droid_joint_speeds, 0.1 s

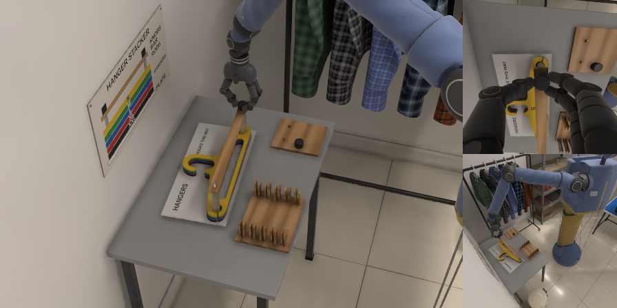R joints 7 107 -97 78 0 28 -33, 41 -1070 948, 0 0 -100, -51 86 0, 20, tips 0 -21 176, 15 24 178, -15 20 177. Torso joints 927. Base. Camera 1211 302 2504, -45 -55 -71, -75 66 -3

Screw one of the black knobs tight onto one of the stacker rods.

[0.46, 0.01, -0.20, -0.05, -0.30, 0.05, 1.82, 0.96, 0.000, 0.000, 0.000, 0.000, 0.000, 0.000, 0.000, 0.000, 0.000, -0.001, 0.000, 0.000, 0.00]
